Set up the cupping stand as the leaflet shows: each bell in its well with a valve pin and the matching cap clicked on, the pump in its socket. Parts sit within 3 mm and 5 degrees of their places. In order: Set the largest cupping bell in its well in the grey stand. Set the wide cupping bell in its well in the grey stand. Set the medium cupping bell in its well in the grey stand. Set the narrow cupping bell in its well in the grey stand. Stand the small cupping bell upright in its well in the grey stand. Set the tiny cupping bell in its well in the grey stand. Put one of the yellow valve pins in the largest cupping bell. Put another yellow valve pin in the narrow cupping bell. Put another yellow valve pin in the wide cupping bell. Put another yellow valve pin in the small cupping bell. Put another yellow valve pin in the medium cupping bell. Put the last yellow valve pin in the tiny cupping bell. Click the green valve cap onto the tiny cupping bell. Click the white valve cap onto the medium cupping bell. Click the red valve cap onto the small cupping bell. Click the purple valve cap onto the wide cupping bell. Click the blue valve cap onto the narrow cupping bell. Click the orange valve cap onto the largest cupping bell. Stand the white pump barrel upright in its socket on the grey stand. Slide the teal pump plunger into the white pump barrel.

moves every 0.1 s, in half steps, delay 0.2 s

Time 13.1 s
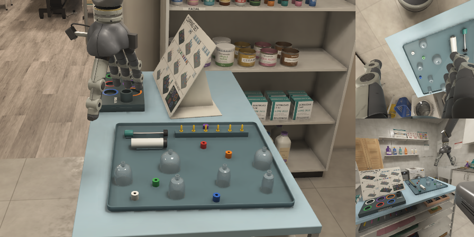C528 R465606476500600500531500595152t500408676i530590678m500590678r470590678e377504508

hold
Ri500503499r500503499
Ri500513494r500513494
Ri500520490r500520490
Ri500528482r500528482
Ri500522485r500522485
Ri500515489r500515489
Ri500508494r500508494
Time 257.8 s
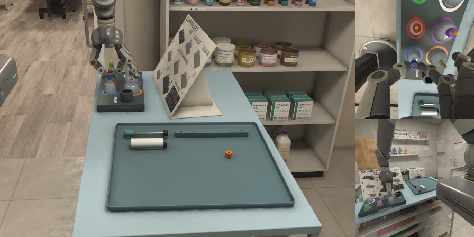C528 R441650621503600500599497514012t500480675i530595677m500515677r470595676e375516582

R500510500
R499510498
R502508499
hold
R500500500
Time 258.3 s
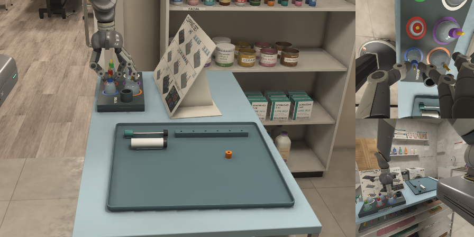C528 R441653621503600500599497514012t500480675i530595677m500516678r470594676e376518583

hold
hold
R500502500t500517493m500473488r500501500
R500506500t500519491m500470485
R500510500t500520491
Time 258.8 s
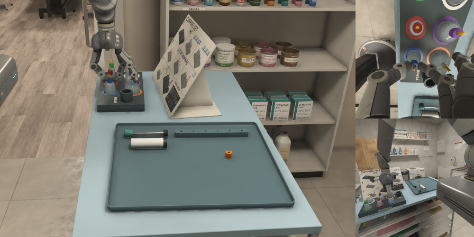C528 R441654621503600500599497514012t500481675i530595677m500516678r470594676e377518583

R500512500m500469485
R499514498
R499516498
R502516499
R502518499
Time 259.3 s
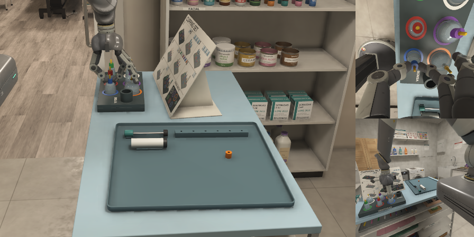C528 R441655621503600500599497514011t500481674i530595677m500516678r470595676e377519584

Rt500519492m500468483
R501514497
R501506497
R499500498
R499500498
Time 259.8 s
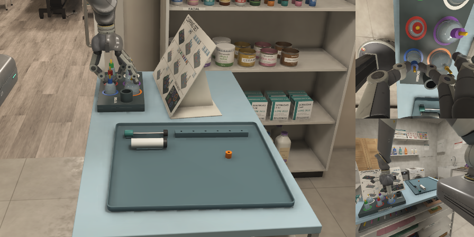C528 R441655621503600500599497514011t500481674i530595677m500516677r470595676e377519584

hold
R502500499
hold
hold
R499500498t500515494m500476489
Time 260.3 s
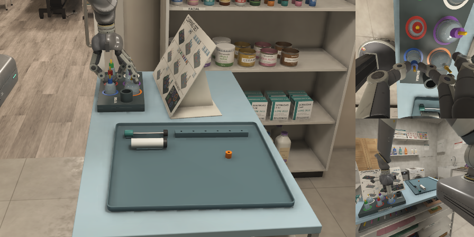C528 R441655621503600500599497514011t500481675i530595677m500515677r470595676e377519583

R500498500t500505498m500491497
R500498500t500499500m500501500
R500494500t500498500m500502500
R501478497t500497500m500503500e491492494
R506464487t500496500m500503499e490484485
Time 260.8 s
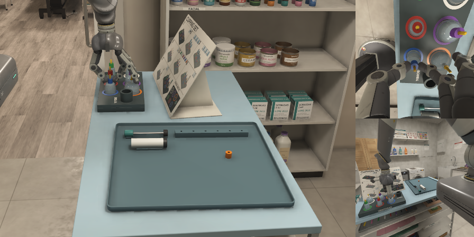C528 R441655621503600500599497514015t500479675i530595677m500517678r470595676e377518583

R520468457501496502500t500488501i500515492m500512500r500514492e508476471
R536482422499492503500t500491501i500517491m500510500r500517491
R547496406498490501500i500517490r500517490
R546504404500490500500i500516489m500503500r500515490
R544508403500490500500i500513490r500513490
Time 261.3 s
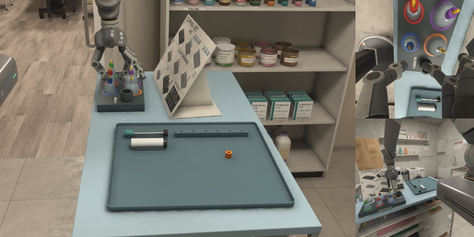C528 R447648609502600500598498518035t500470676i530608670m500528678r470608669e378513577

R547510403500490500500i500510491r500511492
R551512405500490500500
R555512408500490500500i500505496r500503497
R562510411499492498500i500505496e550510478
R566510415499492498500e552516481
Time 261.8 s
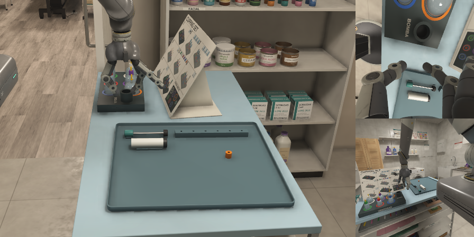C528 R460651582502600501596498528037t500469676i530619662m500529678r470624658e391510567

R571512421500490500500
R576512425500490500500
R580510428499490498500i500501499
R582510431499490498500
R585510436500490500500
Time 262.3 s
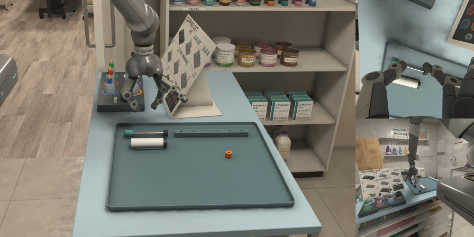C528 R480654560502600501593498537037t500469676i530624657m500529678r470624657e407515559

R589510438500492500500
R591510442499490498500
R591508446501490497500e558550472
R592508448502490499500
R595510448502490499500
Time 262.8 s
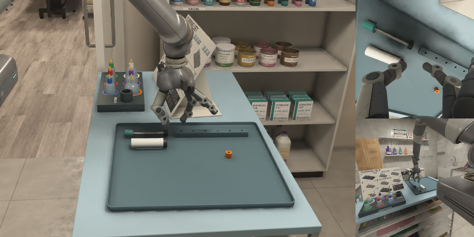C528 R505657543501600500589498546037t500469676i530625657m500529678r470624657e425525551

R594510447501492497500
R592512448501492497500
R590514452501490497500
R584518453501490497500
R566522465501492497500
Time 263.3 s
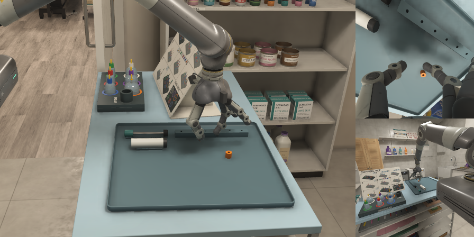C528 R531659529501600501584498554037t500469676i530625657m500529678r470624657e441543541

R543522477
R520512490501498497500
hold
hold
R499500503
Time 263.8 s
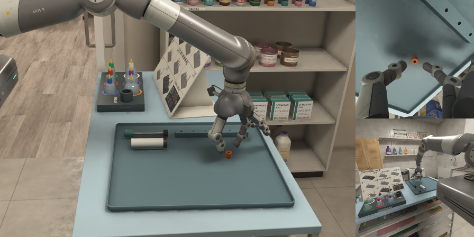C528 R544664522502600502581498559037t500469676i530625657m500529678r470624657e451561531

hold
hold
R501510502t500505500m500495500
R501520502
R501524502
